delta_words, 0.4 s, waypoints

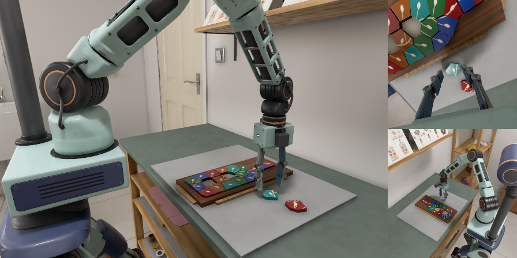R 220 359 660, 0 100 0, 95 0 30, 57. Base. Camera 419, -1 27 96, 100 3 0

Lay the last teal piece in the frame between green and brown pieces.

R right 1 down 2 near 3 ccw 1 B500500500
